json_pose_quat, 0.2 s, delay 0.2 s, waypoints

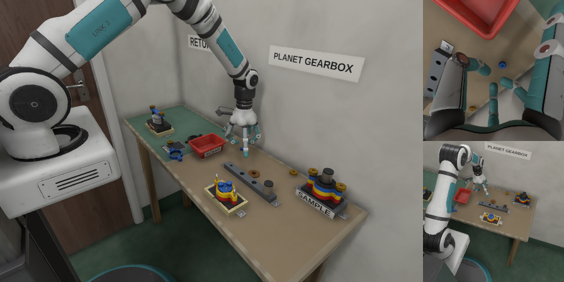R 645 28 46, -3 -3 -100, 95 -30 -2, 25, tips 0 -21 133, 112 -36 130, 12 16 133, -12 17 132, -113 -36 129. Base. Camera 106 -549 511, 49 72 -50, 82 -57 -2
{"arm": {"position": [0.645, 0.028, 0.046], "rotation": [0.002, 0.806, 0.591, -0.023], "gripper": 0.025, "thumb": [0.000, -0.021, 0.133], "index": [0.112, -0.036, 0.130], "middle": [0.012, 0.016, 0.133], "ring": [-0.012, 0.017, 0.132], "little": [-0.113, -0.036, 0.129]}, "base": [0.000, 0.000, 0.000]}

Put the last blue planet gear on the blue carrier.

{"arm": {"position": [0.658, 0.041, 0.034], "rotation": [-0.001, 0.752, 0.659, -0.001], "thumb": [0.000, -0.021, 0.132], "index": [0.114, -0.037, 0.128], "middle": [0.012, 0.017, 0.132], "ring": [-0.012, 0.016, 0.132], "little": [-0.112, -0.037, 0.129]}, "base": [0.001, -0.001, 0.000]}
